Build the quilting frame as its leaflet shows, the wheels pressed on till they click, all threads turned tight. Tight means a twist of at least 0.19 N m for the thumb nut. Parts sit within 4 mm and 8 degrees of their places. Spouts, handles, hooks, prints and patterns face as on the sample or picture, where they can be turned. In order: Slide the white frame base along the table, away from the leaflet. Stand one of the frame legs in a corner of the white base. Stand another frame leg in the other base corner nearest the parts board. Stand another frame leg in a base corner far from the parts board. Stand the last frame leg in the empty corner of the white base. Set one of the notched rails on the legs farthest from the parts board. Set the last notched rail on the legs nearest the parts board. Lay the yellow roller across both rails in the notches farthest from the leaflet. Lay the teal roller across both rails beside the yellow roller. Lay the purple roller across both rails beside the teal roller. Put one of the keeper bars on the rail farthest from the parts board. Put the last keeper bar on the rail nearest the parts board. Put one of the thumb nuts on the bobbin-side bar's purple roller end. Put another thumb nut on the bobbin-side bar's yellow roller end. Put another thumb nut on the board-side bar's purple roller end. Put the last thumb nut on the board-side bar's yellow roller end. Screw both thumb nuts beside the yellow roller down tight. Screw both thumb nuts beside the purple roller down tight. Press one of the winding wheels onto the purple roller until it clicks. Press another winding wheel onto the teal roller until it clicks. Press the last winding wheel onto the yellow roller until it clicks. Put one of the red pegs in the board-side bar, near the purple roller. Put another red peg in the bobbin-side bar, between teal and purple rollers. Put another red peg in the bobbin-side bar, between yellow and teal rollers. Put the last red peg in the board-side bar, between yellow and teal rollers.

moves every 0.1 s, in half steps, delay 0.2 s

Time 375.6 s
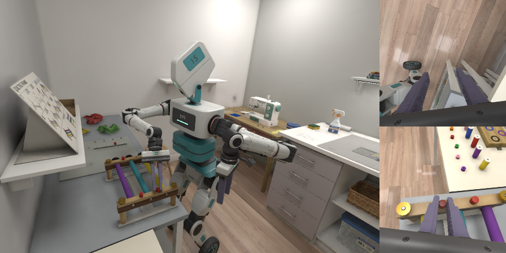C520 R477642430517577438403500474028e418591530 L547633414500600500447500415061e613589441

hold
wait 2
R497474505503500499500e496476502
R487450515503502499500
R468446541507508497500
R450458567511510495500
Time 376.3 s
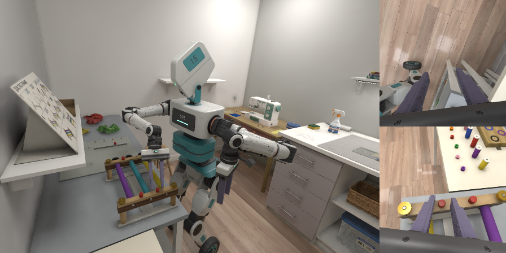C520 R476638431517577439403501474034e418589531 L547633414500600500447500415061e613590441

R439468580511510495500
R437478586512512496500
R438486588512514496500
R437492590512514496500
R437498590513514495500
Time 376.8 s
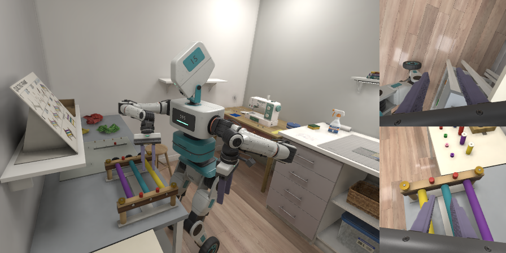C520 R462628450514582444401506485034e408582545 L547633414500600500447500415061e613590440

R437500590513514495500e471490589
R436502592513514495500
R437504593513514495500
R439508591515516496500
R439510591515516496500
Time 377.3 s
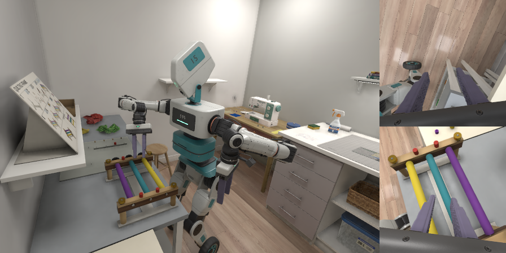C520 R445627475511587451401512499034e399580569 L547633414500600500447500415061e613589441

R439510591514516497500
R437512593514516497500
R439512591515518496500
R440514590515518496500
R439516591514518497500
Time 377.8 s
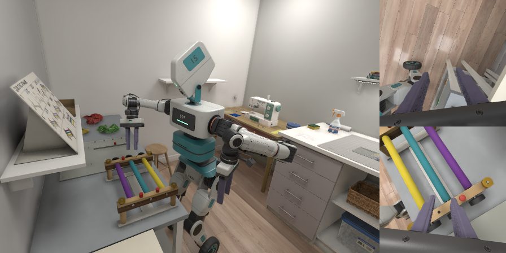C520 R428630500507592460402515516034e399582595 L547633414500600500447500415061e613589441

R439516591514516497500
R439516591514516497500
R440518590514518497500
R440520590514518500500
R441522591514518500500
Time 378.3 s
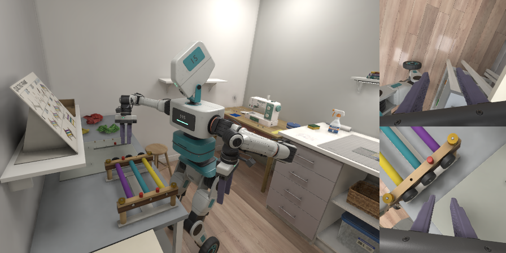C520 R411634526505595471407515534034e406585617 L547633414500600500447500415061e613589441

R440522590513518499500
R440522590513518499500
R442526589514518500500
R442528589514518500500
R442528589514516500500
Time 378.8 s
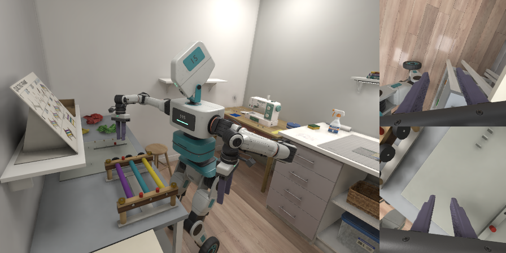C520 R395640551502598482415511551034e415586632 L547633414500600500447500415061e613589441

R442530586512516501500
R445534586512516501500
R445538586512516501500
R447542578512516501500
R454546568511514502500e504506508
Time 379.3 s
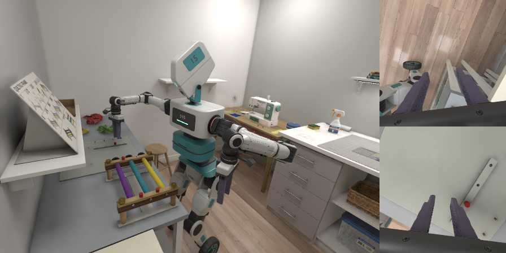C520 R379649575501600493424505565034e422586640 L547633414500600500447500415061e613589441

R469546549508510503500e502506504
R483538529504508501500e499504502
R491522513
hold
hold
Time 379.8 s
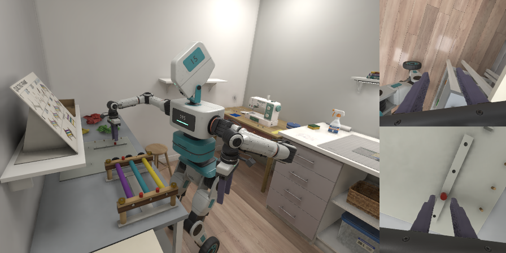C520 R370660589501600500431501573034e424587641 L547633414500600500447500415061e613590440

hold
hold
hold
R499500497
hold
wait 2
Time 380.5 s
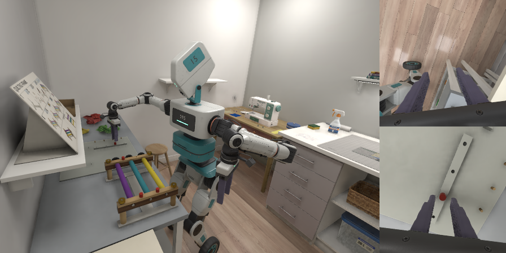C520 R370660589500600500431500572034e424587641 L547633414500600500447500415061e613590440

R500520500
R500538500
R500538500
R500526500
R500514500
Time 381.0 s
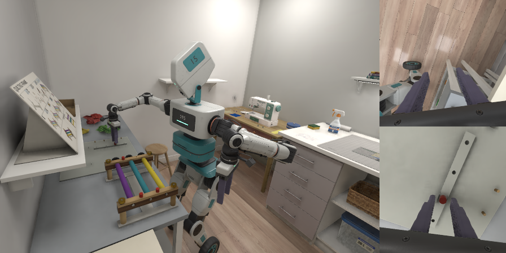C520 R370666589501600500431500572034e423587640 L547633414500600500447500415061e613590440

hold
hold
hold
R500498500502500501474
hold
hold
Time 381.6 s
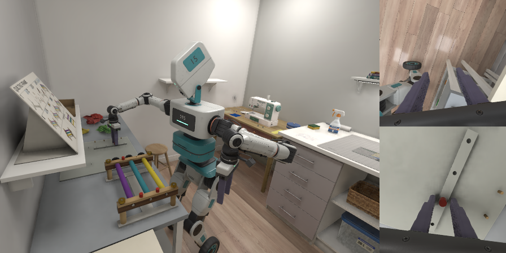C520 R370668589500600500431500572034e423587640 L547633414500600500447500415061e613590440

hold
hold
hold
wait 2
R504476498
R511450491
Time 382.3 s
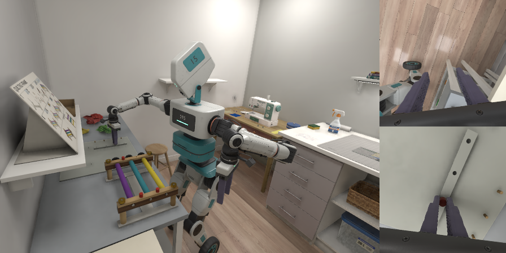C520 R370668589500600501431500572015e423587640 L547633414500600500447500415061e613590440

R533440469
R552444451
R563450439501498498500
R566458434501498496500
R566464431
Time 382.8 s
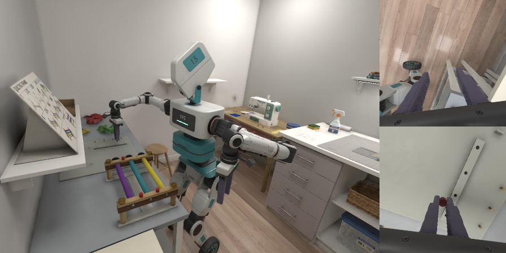C520 R378655581499600501431499572015e424587641 L547633414500600500447500415061e613590440

R565468428
R566470427e465496462
R566472427e461490454 Le504492501
R566474424499498497500e459490446 Le503496499
R566478424e459492436
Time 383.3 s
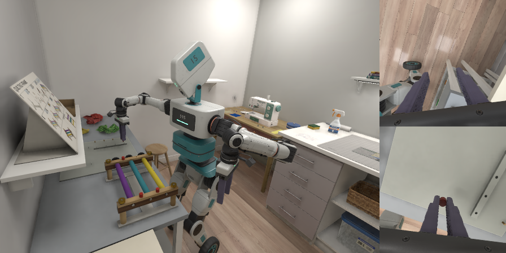C520 R396645561501600501430500572015e417587634 L547633414500600500447500415061e613589441

R566478424
R564480423
R564482420
R564484420498498499500e468484404
R562486419497498501500e476478399
